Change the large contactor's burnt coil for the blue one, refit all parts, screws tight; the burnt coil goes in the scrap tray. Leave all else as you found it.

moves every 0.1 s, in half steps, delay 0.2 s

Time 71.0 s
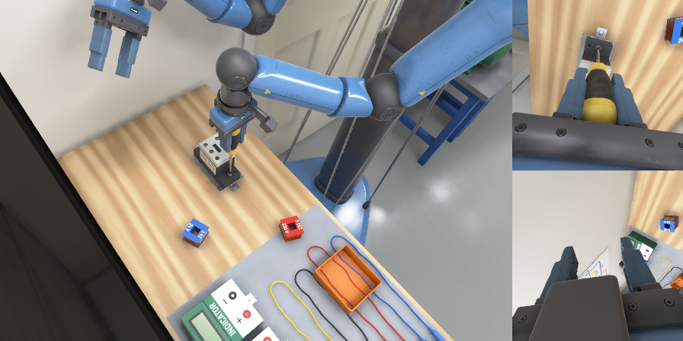C558 R444638383478566429548571551056e514649452 L504687382500600500420500439030e581647389

L500498500500608500500
L500500500500600500500
L501506498500562500500
L500508500500514500500
L502506501500458500500
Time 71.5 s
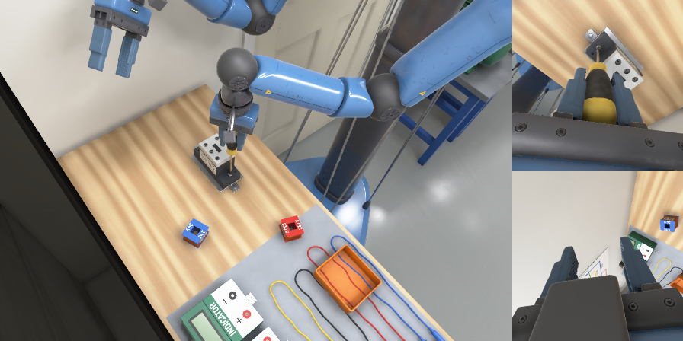C558 R444638383478566429548571551056e514649452 L504687382500600500407500536030e581647389

L502508501500412500500
L502506501500392500500
L500504500501390498500
L499504502501390498500
L499504502500390500500
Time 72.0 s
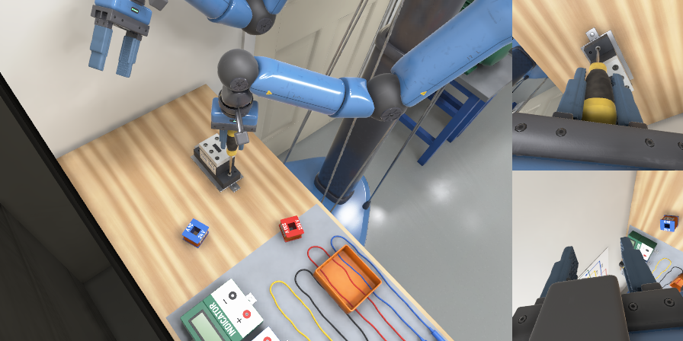C558 R445638383478566429548571551056e514649452 L504688382500600500400500491030e582647389

L502504501500392500500
L502504501500390500500
L500504500500390500500
L500504500501390498500
L500504500502390501500
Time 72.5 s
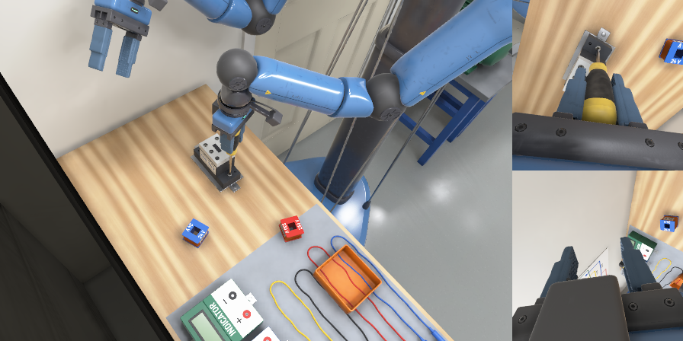C558 R445638383478566429548571551056e514649452 L504688382500600500467500406030e581647389

L500504500500390500500
L500504500500390500500
L500504500500390500500
L501504498502390501500
L501504498502390501500
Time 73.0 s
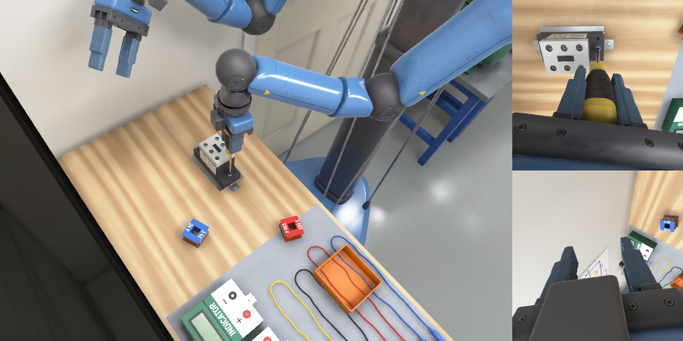C558 R444638383478566429548571551056e514649452 L503688382500600500556500417030e581646389

L500504500500390500500
L502504501500390500500
L502504499500390500500
L502504499500390500500
L502504501500390500500
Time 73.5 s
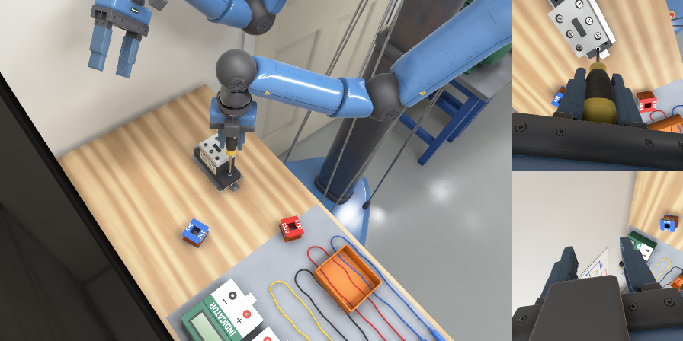C558 R444638383478566429548571551056e514649452 L503688382500600500600500506030e581646388

L502504501500390500500
L502504499500390500500
L502504499500396500500
L500504500500436500500
L500506500500478500500
